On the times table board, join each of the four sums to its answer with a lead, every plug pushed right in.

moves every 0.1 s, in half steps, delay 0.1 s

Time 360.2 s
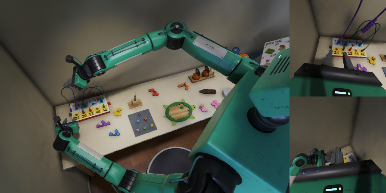C558 R415675369422562491488500599000e544623407 L407733354480558579597500525035e501714268

R476534495 L500514508
R483526497 L501508504
R490516498
R497508497
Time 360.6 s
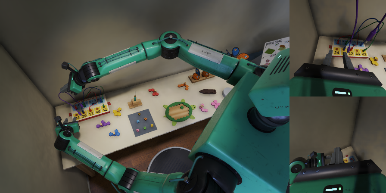C558 R408683368422562492490500599000e539630400 L406736355480558579597500525035e500714269

R503500500501502501500 L504496502
hold
hold
hold
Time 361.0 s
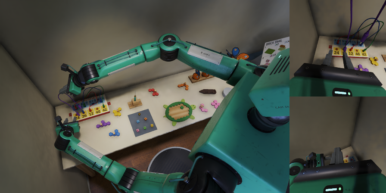C558 R407685368421561492490500600000e539631398 L406736355480558579597500525035e500714269

hold
R507496502
hold
R507496502
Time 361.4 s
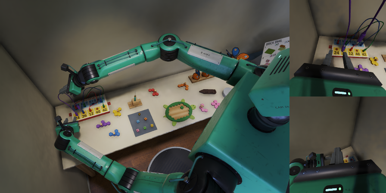C558 R407685368421561492490500600000e539631399 L406736355480558579597500525035e500714269

hold
hold
hold
hold
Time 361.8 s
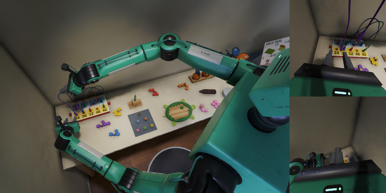C558 R408685368421561493490500600000e539631399 L406736355480558579597500525035e500714269

hold
hold
hold
hold
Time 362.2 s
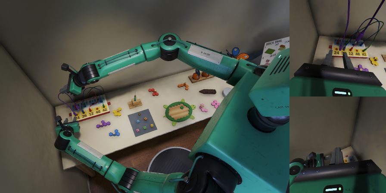C558 R408685368421561493490500600000e539631399 L406736355480558579597500525035e500714269

hold
hold
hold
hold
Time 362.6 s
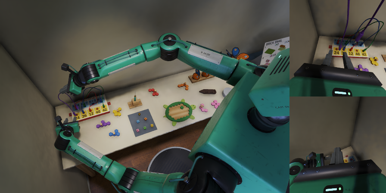C558 R408685368421561493490500600000e539631399 L406736355480558579597500525035e500714269

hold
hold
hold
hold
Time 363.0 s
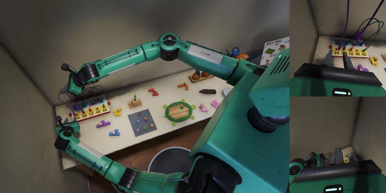C558 R408685368421561493490500600000e539631399 L406736355480558579597500525035e500714269

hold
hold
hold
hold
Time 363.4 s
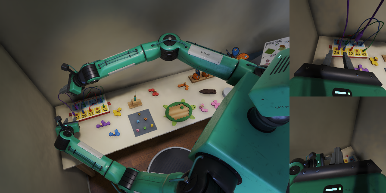C558 R408685368421561493490500600000e539631399 L406736355480558579597500525035e500714269

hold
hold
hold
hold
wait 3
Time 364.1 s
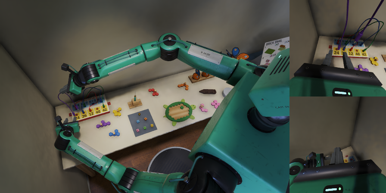C558 R408685368421561493490500600000e539631399 L406736355480558579597500525035e500714269

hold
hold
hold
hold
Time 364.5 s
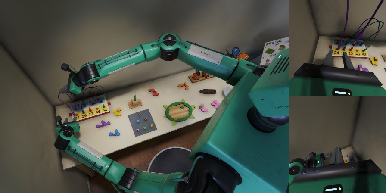C558 R408685368421561493490500600000e539631399 L406736355480558579597500525035e500714269

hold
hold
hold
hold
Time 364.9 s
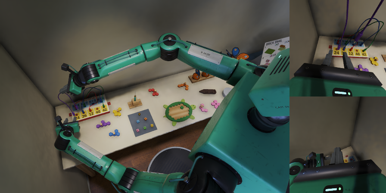C558 R408685368421561493490500600000e539631399 L406736355480558579597500525035e500714269

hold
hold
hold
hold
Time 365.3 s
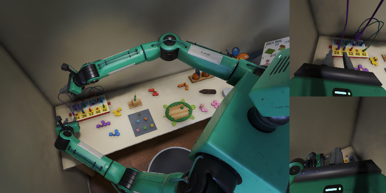C558 R408685368421561493490500600000e539631399 L406736355480558579597500525035e500714269

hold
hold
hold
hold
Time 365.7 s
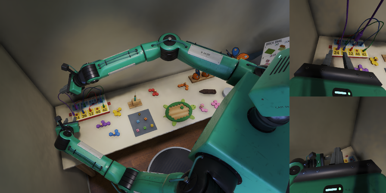C558 R408685368421561493490500600000e539631399 L406736355480558579597500525035e500714269

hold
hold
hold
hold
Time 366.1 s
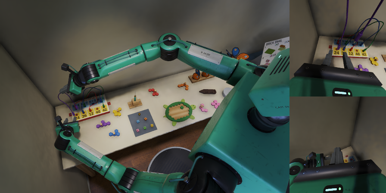C558 R408685368421561493490500600000e539631399 L406736355480558579597500525035e500714269

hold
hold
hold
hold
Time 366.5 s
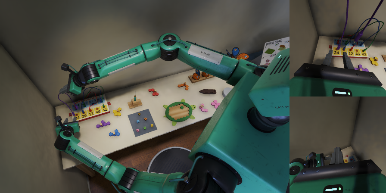C558 R408685368421561493490500600000e539631399 L406736355480558579597500525035e500714269

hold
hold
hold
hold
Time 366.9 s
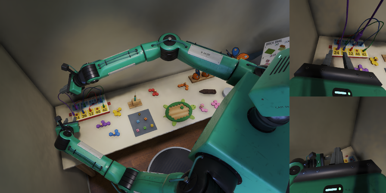C558 R408685368421561493490500600000e539631399 L406736355480558579597500525035e500714269

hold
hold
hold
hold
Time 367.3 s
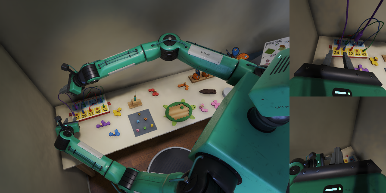C558 R408685368421561493490500600000e539631399 L406736355480558579597500525035e500714269

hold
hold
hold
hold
